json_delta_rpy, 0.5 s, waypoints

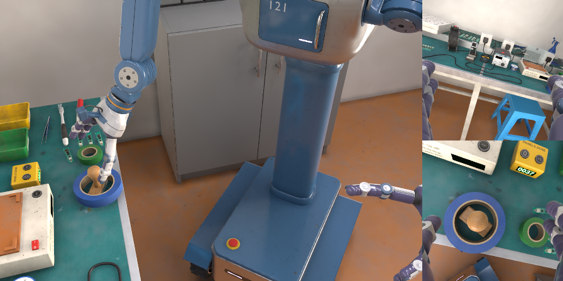R 558 -314 105, 36 -40 -84, -46 -86 22, 123, tips 0 -71 146, 12 69 146, -12 69 147. L 575 307 228, 73 -68 -6, -66 -72 23, 126, tips 0 75 145, 12 -74 147, -12 -74 147. Camera 1066 280 759, -67 -37 -64, -48 88 0

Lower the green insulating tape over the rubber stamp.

{"right": {"position": {"x": -53.9, "y": -66.2, "z": 12.3}, "rotation": {"roll": 4.7, "pitch": 16.2, "yaw": 5.6}, "thumb": {"thumb_x": 0.0, "thumb_y": 0.8, "thumb_z": 0.9}, "index": {"index_x": 0.0, "index_y": -0.5, "index_z": 0.8}, "middle": {"middle_x": 0.0, "middle_y": 0.0, "middle_z": 0.2}}, "left": {"position": {"x": -0.2, "y": -0.3, "z": 0.1}, "rotation": {"roll": 0.1, "pitch": 0.0, "yaw": 0.1}}}
